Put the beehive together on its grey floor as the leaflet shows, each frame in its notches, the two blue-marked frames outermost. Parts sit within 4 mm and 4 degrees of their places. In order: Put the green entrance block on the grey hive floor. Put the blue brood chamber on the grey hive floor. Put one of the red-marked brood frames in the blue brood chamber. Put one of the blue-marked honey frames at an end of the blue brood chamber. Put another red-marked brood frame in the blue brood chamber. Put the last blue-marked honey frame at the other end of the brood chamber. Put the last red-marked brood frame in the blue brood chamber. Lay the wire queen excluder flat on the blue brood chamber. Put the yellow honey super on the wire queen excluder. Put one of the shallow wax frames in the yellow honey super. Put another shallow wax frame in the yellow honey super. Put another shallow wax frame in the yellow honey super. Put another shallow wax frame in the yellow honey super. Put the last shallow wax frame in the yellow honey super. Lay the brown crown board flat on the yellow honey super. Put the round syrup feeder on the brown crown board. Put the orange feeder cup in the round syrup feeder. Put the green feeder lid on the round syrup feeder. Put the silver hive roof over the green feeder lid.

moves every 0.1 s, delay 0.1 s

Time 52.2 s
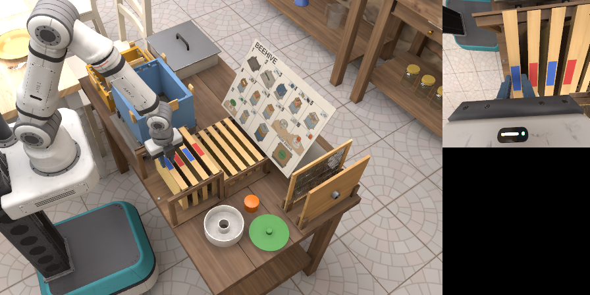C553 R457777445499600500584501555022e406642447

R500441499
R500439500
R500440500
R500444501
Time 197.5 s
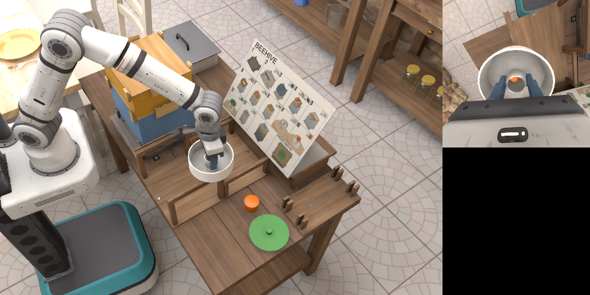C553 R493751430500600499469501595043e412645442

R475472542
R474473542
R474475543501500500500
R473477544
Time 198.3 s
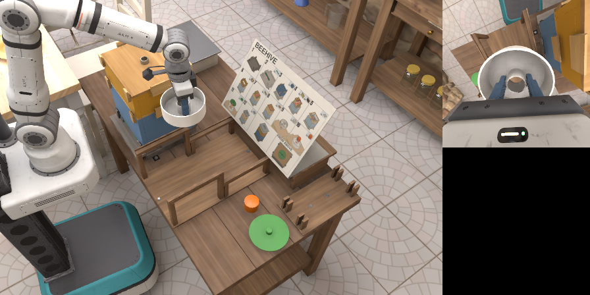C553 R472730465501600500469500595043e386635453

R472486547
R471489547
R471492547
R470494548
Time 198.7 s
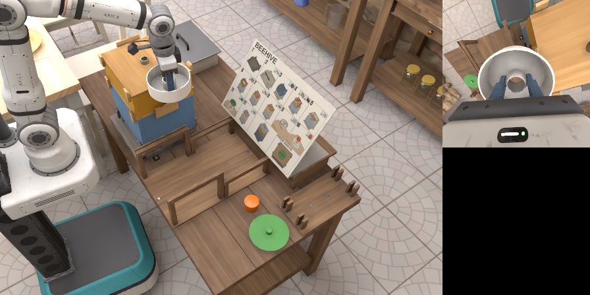C553 R460724485500600500469501595043e377633454

R470496548
R470498548
R470501548
R471503548
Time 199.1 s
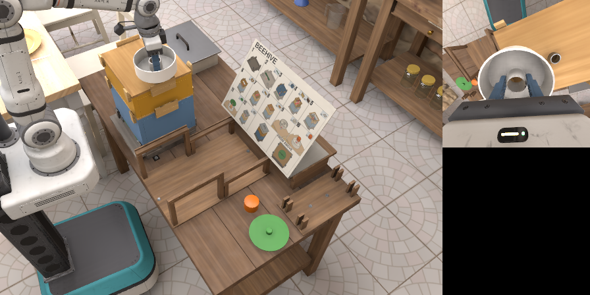C553 R447722504500600499469501595043e373633456

R474505543
R478505536
R486503524
R493502512
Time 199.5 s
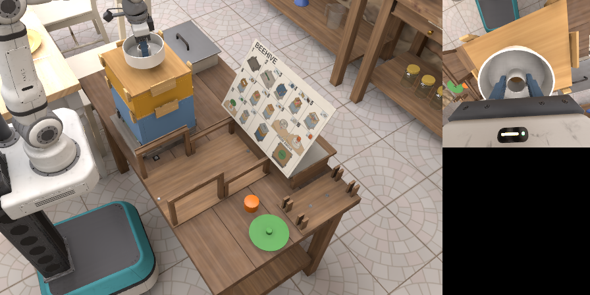C553 R437724522500600499469501595043e374634460

R498501504
hold
hold
hold
hold
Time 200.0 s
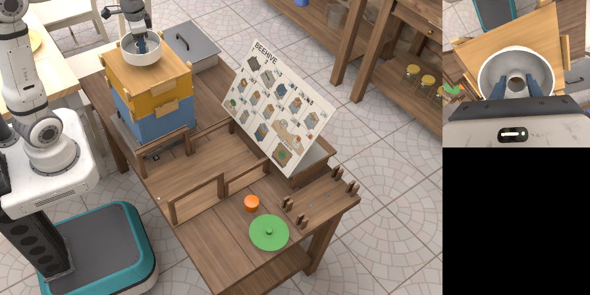C553 R435724525500600500469500595043e374634461

R501507500500499500500
R501514500
R501518501
R500518501
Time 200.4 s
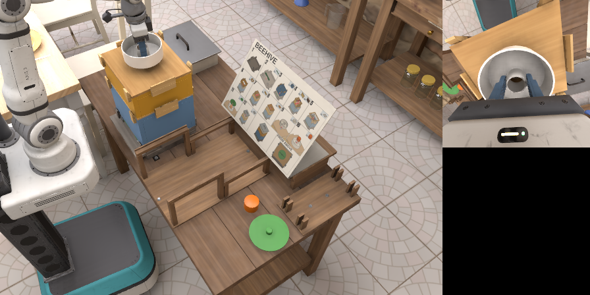C553 R435728525500600500468500595043e375634462

R500516500
R500513500
R500507500
hold
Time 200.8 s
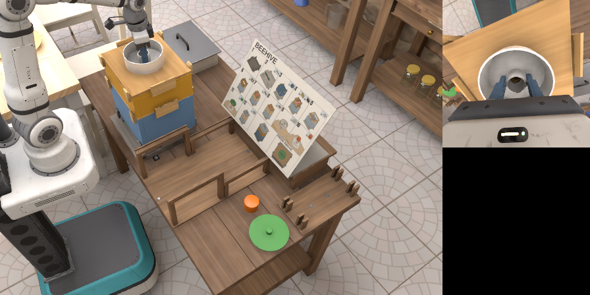C553 R435734525500600500468500595043e377634464

R500500500501500500500
hold
hold
R500501500500500500511
hold
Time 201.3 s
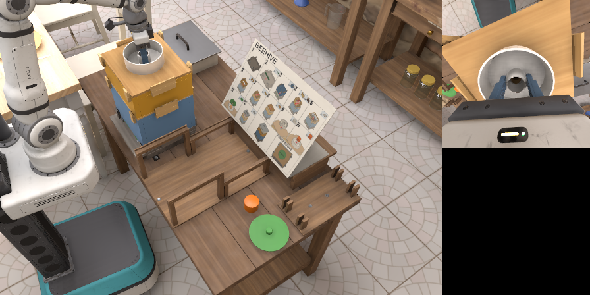C553 R435734525500600500468500595043e377634464

hold
hold
R500498500
R500492500
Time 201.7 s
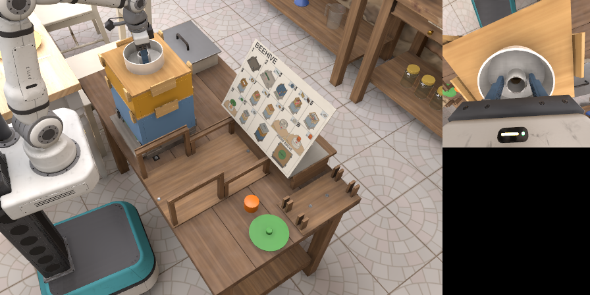C553 R435735525500600500468500595054e377635464

R500484500
R500472499
R503465497
R515470485
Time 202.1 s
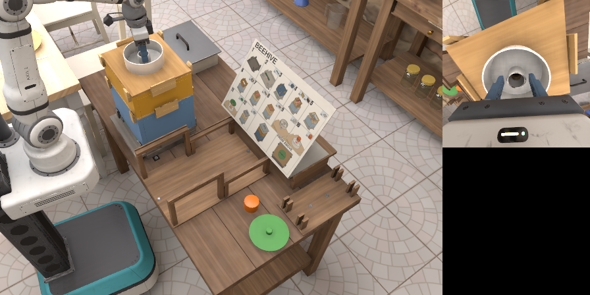C553 R435728525500600500468500595054e376634462

R528481473500500500514
R538492464
R540499460
R541505459
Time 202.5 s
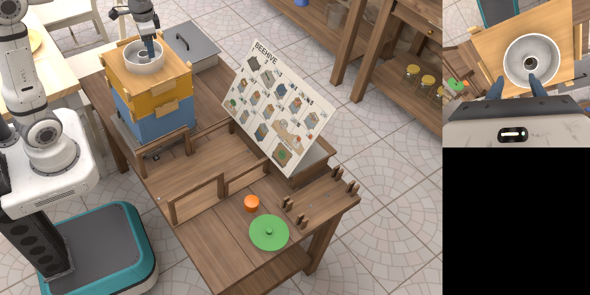C553 R445719515500600501468499595058e375634459

R541510459
R541517460
R540521462
R539525463
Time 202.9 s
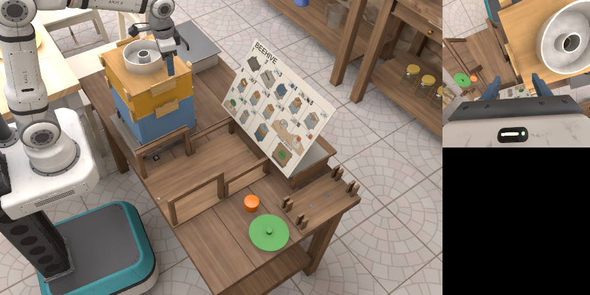C553 R462723498500600501468499595068e382635458

R537527463
R536530463
R535531464
R535533465
